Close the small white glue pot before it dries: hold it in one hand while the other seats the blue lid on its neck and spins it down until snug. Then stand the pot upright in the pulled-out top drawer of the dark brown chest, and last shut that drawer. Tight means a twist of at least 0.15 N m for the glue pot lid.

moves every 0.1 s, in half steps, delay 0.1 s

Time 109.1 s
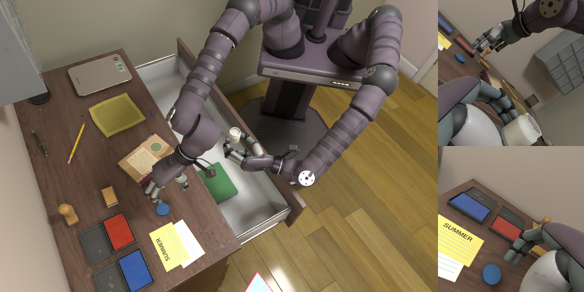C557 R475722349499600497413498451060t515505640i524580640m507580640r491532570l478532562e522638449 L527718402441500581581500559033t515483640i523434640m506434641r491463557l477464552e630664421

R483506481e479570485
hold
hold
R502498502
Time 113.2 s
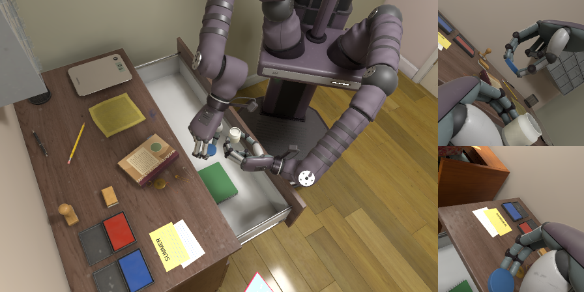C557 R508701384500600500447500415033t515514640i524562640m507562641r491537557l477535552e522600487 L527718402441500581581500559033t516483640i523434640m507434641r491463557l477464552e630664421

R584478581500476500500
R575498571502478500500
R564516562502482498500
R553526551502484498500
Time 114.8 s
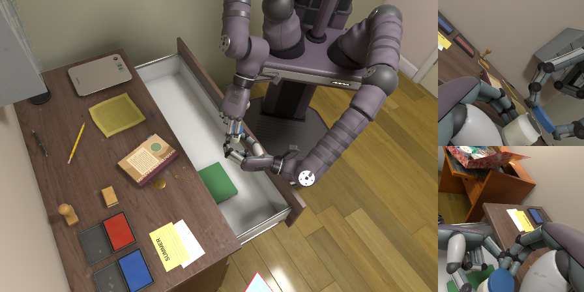C557 R526704402500600500464500407033t515514640i524562640m507562641r491537557l477535552e526593499 L527718402441500581581500559033t516483640i523434640m507434641r491463557l477464552e630664421

R504498502
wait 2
R498504502
R494510502
R494514502
R498514502
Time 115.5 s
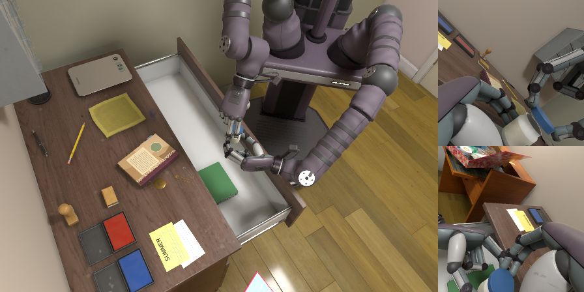C557 R525705402500600500464500407033t515514640i524562640m507562641r491537557l477535552e526594498 L527718402441500581581500559033t516483640i523434640m507434641r491463557l477464552e630664421

R500512502
R502512502
hold
hold
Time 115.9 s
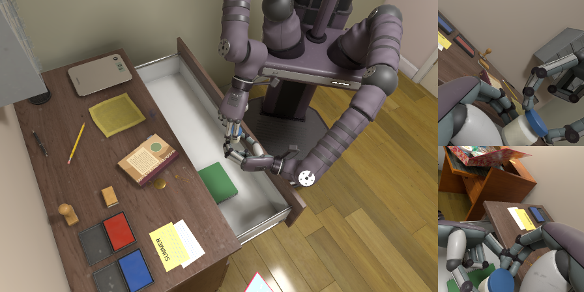C557 R525707402500600500464500407033t515514640i524562640m507561641r491537557l477535552e526594497 L527718402441500581581500559033t516483640i523434640m507434641r491463557l477464552e630664421

hold
hold
R502494504
R500488504 Lt504473493i498517494m500511496
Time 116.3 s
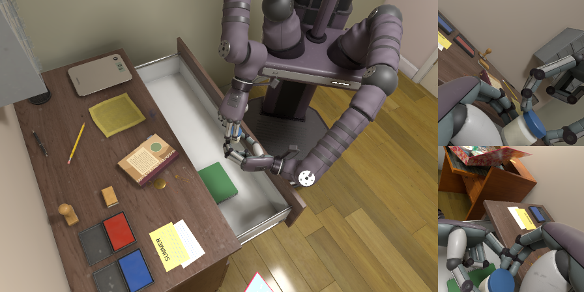C557 R525708402500600500464500407033t515514640i524562640m507561641r491537557l477535552e526594497 L527718402441500581581500559033t515483640i523434640m507434641r491463557l477464552e630664421

hold
R500494502
R502502502
R502506502
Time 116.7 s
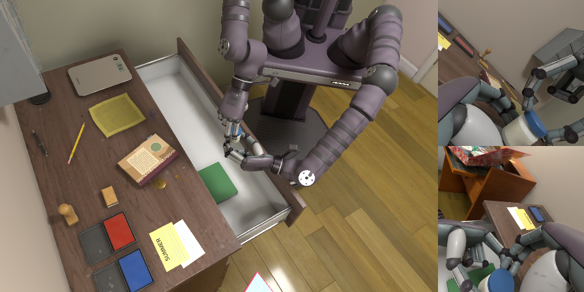C557 R525707402500600500464500407033t515514640i525562640m507562641r491537557l477535552e525594497 L527718402441500581581500559033t517483640i523435640m507434641r491463557l477464552e630664421

R502506502
hold
hold
hold
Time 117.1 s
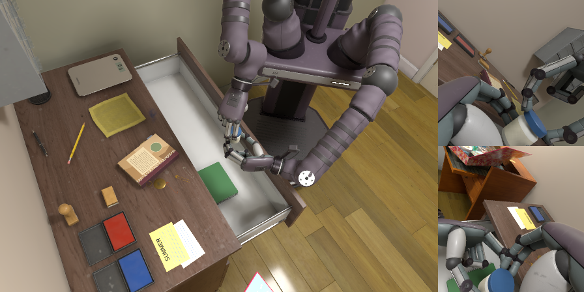C557 R525708402500600500464500407033t515514640i525562640m507561641r491537557l477535552e525594497 L527718402441500581581500559033t517483640i523435640m507434641r491463557l477464552e630664421

R502502504500524500500t503523496i497488496m499487494r500500501 L502496502500496500500t503470492i497518493m499511496
R502502504500550500500t503532492i497484494m499483492 L504496504500490500500t503468491i497519493m499512496
R502500504500582500500i497484494 L506496504500482500500
R502500504500606502500t503532492e540504437 L508496503500476500500e528470494
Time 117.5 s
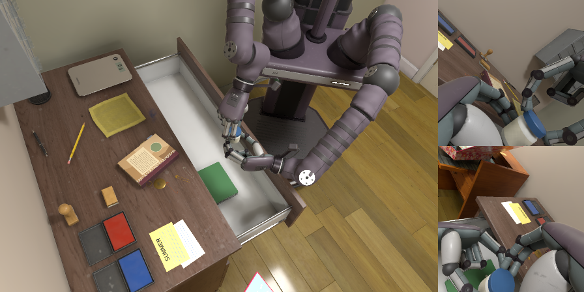C557 R525708403501600500445501417032t515515639i524562640m506561641r491537558l477535552e528594494 L527718402438500578578500562033t516483640i522435640m507435641r491463557l477464552e632662421

R500500504500624502500m499482492 L506494506500474500500
R502500504500634502500 L506496506500472500500
R502500506500638502500 L507496508500472500500
R504500506502638502500 L507496508500472500500
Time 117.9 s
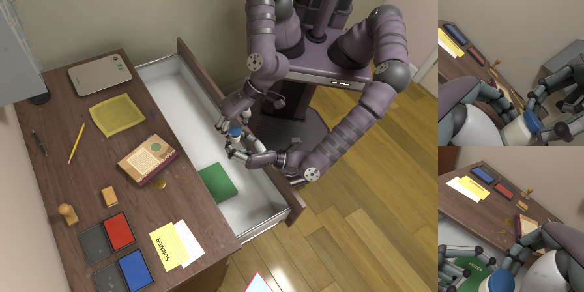C557 R524708403501600499404501473032t515514640i524562640m505561641r491537558l477535552e534596482 L527718402426500568568500574033t516483640i521434640m507435641r491463557l477464552e637658420

R506502506502638502500 L507496510500472500500
R506502506502638500500 L507496510500472500500
R508502503502638500500 L505498510500470500500
R506502504502638500500 L505498510500470502500
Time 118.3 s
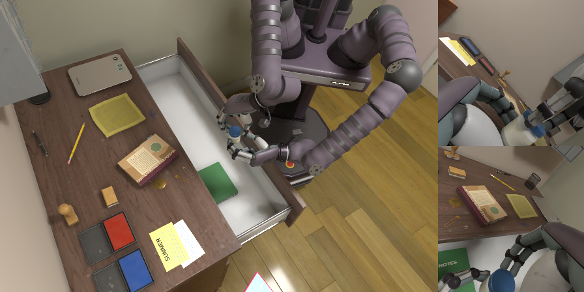C557 R525708404500600500417500556032t515514640i524562640m505561641r491537558l477535552e537604468 L527718402415500553553499585033t516483640i521434640m507435641r491463557l477464552e644656418

R506502502502638500500 L503496510500470502500
R508502501500638500500e488554447 L505496510500472502500
R506502500500638500500e473552462 L503496510500472500500
R506502498500638498500e445552480 L503496510500472500500
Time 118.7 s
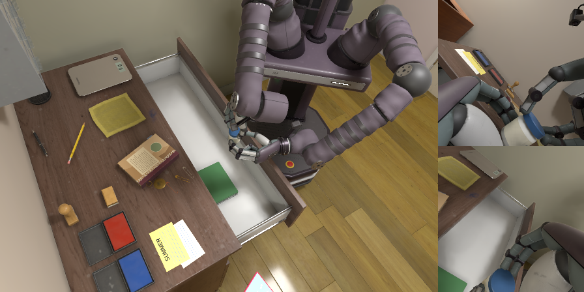C557 R526708404499600500470499595032t515514640i524562640m505561641r491537558l477535552e536612459 L527718402408500540540500592033t515482640i522434640m507434641r491463557l477464552e650658417

R504502498498632498500e412554500 L503496510500472502500
R504502498498626498500e381560524 L501498512500474502500
R502500498498622498500e363566543 L501496512500474502500
R500498498498624498500e356570564 L501496512500474502500
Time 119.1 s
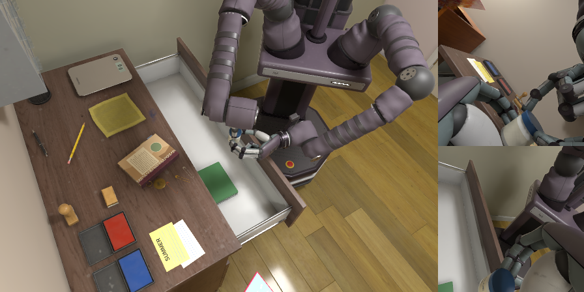C557 R527709404499600501540500592032t515515640i524562640m505561641r491537558l477535552e520621461 L527718403403500525525500597033t515482640i522434640m507434641r491463557l477464552e653660417

R498498496498630498500e361568579 L501496510500474502500
R498498498498634498500e374560597 L503496510500472502500
R498496496498638498500e391546609 L503496510500472502500
R498496496498640498500e412528616 L503496510498470500500
